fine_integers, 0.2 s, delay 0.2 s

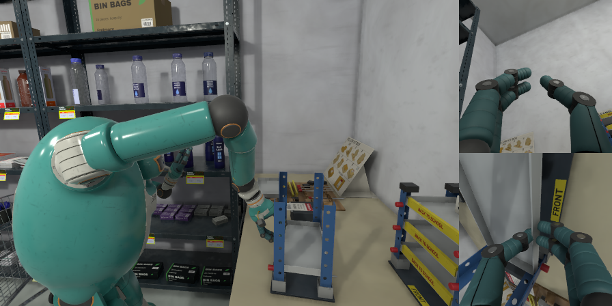R 545 -129 82, 50 -5 -86, -80 36 -48, 0, tips 0 -8 145, 12 10 146, -12 7 146. L 292 253 322, 50 -26 83, -5 -96 -27, 12, tips 0 15 146, 12 -14 147, -12 -14 147. Base. Camera 209 -848 539, 23 95 -21, 97 -24 -3
54525,-12922,8174,-15132,22341,-4645,0,0,-753,14510,1151,1003,14598,-1151,727,14550,29174,25319,32167,-8128,4321,-29832,1221,0,1529,14584,1152,-1392,14668,-1151,-1412,14662,0,0,0

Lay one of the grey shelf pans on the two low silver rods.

54535,-12938,8183,-15137,22296,-4803,641,0,-1191,14452,1152,1450,14608,-1151,1199,14538,29174,25325,32169,-8137,4313,-29833,1250,0,1528,14589,1151,-1373,14634,-1151,-1419,14658,4,2,1
